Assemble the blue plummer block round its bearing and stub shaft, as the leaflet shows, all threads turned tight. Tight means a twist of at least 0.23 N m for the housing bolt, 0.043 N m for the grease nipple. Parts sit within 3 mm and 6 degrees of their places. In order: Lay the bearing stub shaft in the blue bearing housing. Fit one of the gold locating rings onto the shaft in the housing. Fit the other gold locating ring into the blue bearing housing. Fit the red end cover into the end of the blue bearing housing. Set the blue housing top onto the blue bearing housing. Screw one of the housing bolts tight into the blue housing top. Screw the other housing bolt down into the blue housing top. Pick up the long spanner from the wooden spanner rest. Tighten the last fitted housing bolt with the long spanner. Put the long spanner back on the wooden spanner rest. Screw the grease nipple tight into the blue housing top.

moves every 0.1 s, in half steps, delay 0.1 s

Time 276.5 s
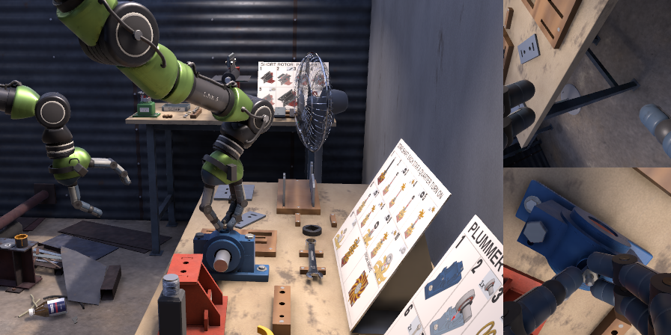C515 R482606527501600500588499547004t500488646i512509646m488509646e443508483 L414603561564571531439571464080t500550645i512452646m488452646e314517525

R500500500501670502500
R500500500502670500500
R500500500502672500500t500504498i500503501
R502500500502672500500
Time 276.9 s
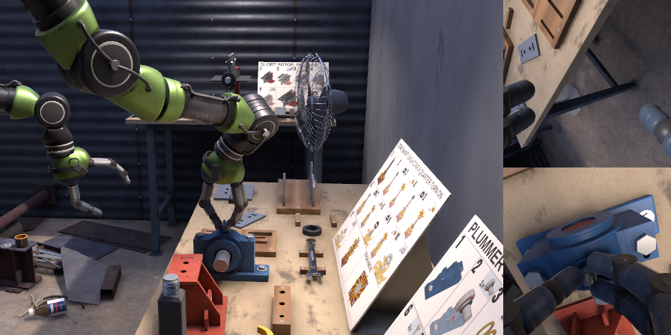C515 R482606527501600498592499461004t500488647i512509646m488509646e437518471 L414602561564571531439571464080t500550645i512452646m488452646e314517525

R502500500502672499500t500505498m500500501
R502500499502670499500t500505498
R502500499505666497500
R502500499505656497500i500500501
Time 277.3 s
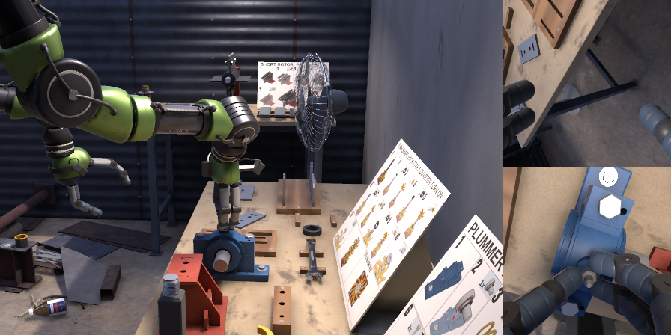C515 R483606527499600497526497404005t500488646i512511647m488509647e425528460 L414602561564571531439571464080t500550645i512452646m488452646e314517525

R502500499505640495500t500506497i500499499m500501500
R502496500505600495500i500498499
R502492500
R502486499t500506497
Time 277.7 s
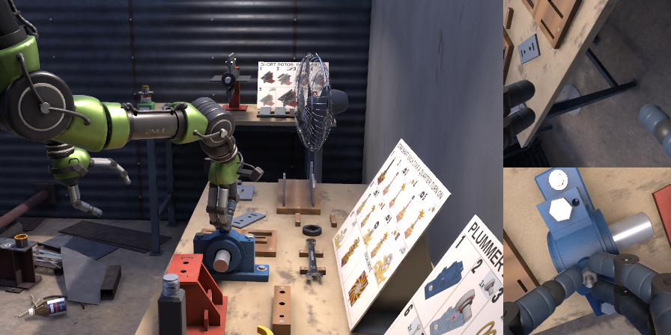C515 R483606527499600499458498409004t500489645i512510647m488510647e415532454 L414603561564571531439571464080t500550645i512452646m488452646e314517525

R500482498t500506498
R499484498
Rt500502500
hold
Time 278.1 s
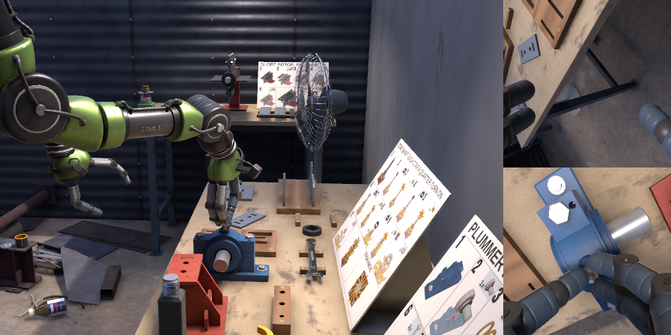C515 R483603527500600500453500412000t500493644i512510646m488510647e414532453 L414602561564571531439571464080t500550645i512452646m488452646e314517525

Rt500500501
hold
Rt500499500
R499498498500494500500t500499500
R499500498500462502500t500498500
R496500499500422502500
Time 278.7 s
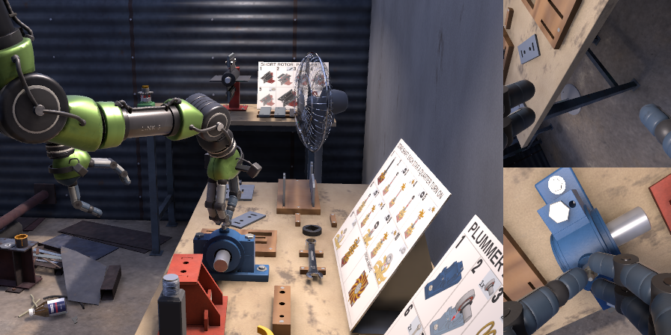C515 R483603527500600500454500411002t500491645i512510646m488510647e413532453 L414603561564571531439571464080t500550645i512452646m488452646e314517525

R496500499500384502500
R496498501502358500500t500499500
R496498501502344500500
R496498499503336503500
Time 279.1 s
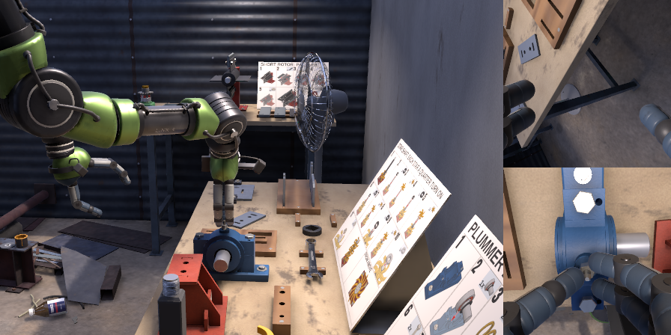C515 R483603527500600498511498401004t500489645i512510646m488510647e419531456 L414602561564571531439571464080t500550645i512452646m488452646e314517525

R496496499503332503500t500501500
R497496497503330505500
R497496497501330504500
R495496495499332504500
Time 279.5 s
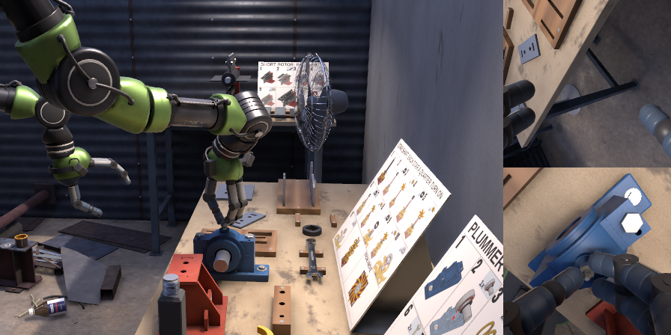C515 R483604527501600499584499446005t500488646i512510646m488510647e431524464 L414603561564571532439571464080t500550645i512452646m488452646e313517525

R497494495499332504500
R498494493499332504500t500502500
R498494493498330501500
R498494493498330501500
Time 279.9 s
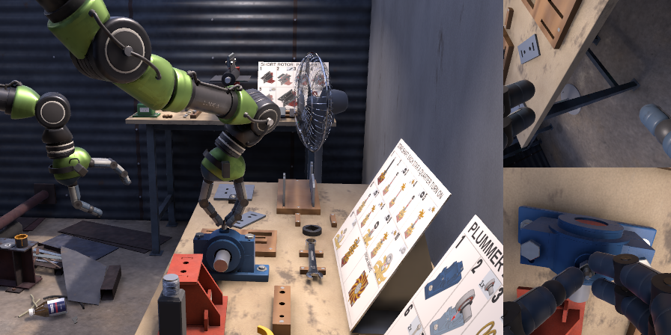C515 R483604527500600501595499531004t500489646i512510646m488510647e441514477 L414603561564571532439571464080t500550645i512452646m488452646e313517525

R500496494498330500500
R503496495496330499500
R503498495496330499500t500499500
R503498495497330497500
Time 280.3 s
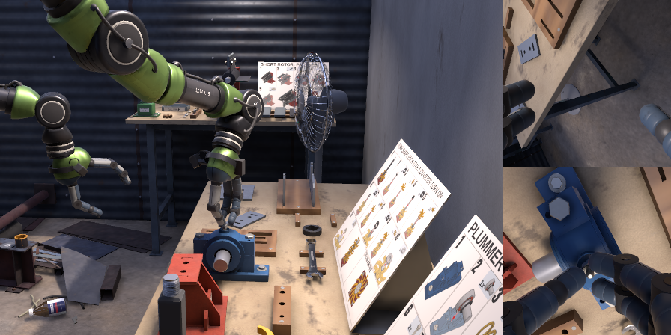C515 R483603526499600502535499594003t500490646i512510646m488510647e438511483 L414603561564571531439571464080t500550645i512452646m488452646e313517525

R503498497499330498500
R505498497499330496500
R505496497499330496500
R504496499499330496500
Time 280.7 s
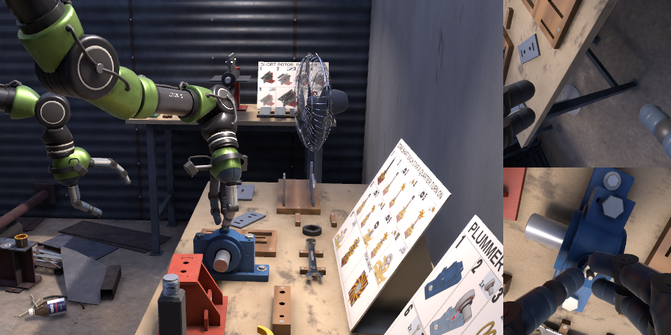C515 R483604526497600501449498586004t500489646i512510646m488510647e427520477 L414603561564571531439571464080t500550645i512452646m488452646e313517525

R504496499501330496500
R504496501503330497500
R504500501503356495500
R504506501504404493500
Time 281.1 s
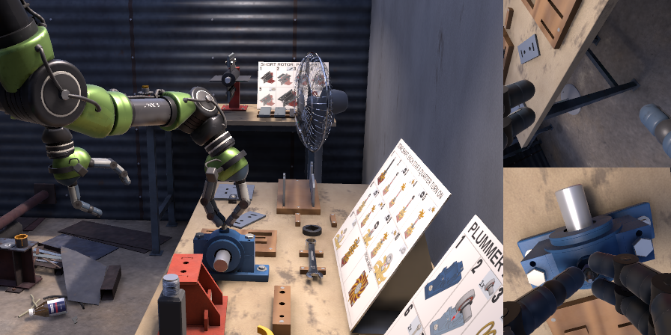C515 R483604526496600499401496514004t500489646i512510646m488510647e417529464 L414603561564571531439571464080t500550645i512452646m488452646e314517525

R504510501
R504512501
R500510498502520499500
R499508496500572500500m500499500
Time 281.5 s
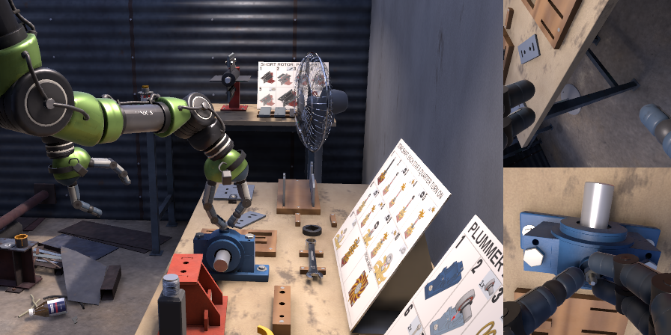C515 R484605527499600499401499484004t500489646i512510646m488511647e414531459 L414602561564570531440571464080t500550645i512452646m488452646e314517525

R500504494500620500500
R500500494499650498500m500498499
R499500496499664498500
R499500496497668497500t500501499
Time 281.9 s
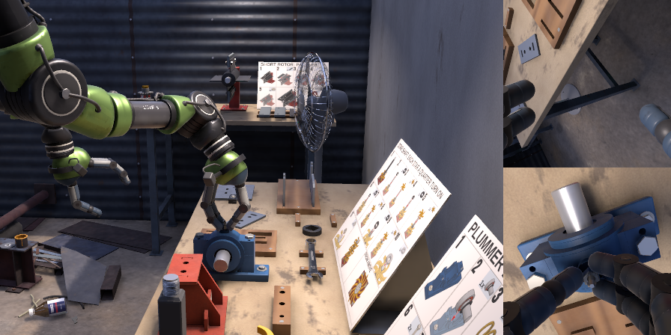C515 R483606526498600501409498541005t500488646i512510646m488511647e417529465 L414602561564570532440571464080t500550645i512452646m488452646e314517525

R499500496497670497500
R500500494494670499500t500502499m500498500
R497500495496670499500i500501501
R497498495496670501500t500503499i500500501m500499500
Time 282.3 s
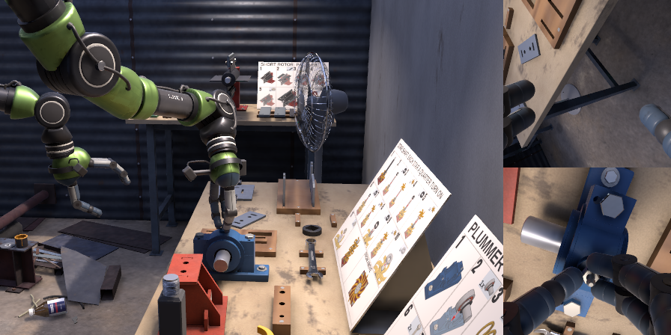C515 R483606526500600502475498597004t500488645i512508646m488509646e428519478 L414602561564570532440571464080t500550645i512452646m488452646e314517525

R497498495496670501500t500506497i500498499m500498499
R497498495498670501500t500506498
R497498497498672501500i500499500
R499498498498672501500m500499500
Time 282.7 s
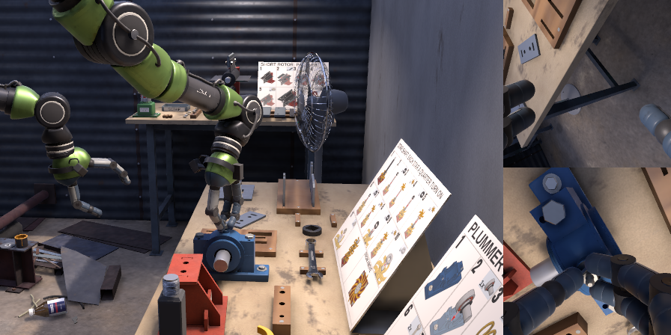C515 R482606527501600501559499581002t500489645i512507645m488508645e440508485 L414603561564571531440571464080t500550645i512452646m488452646e313517525

R499498498500672502500
R498498500500670502500
R500500500502670500500
R500500500502670500500
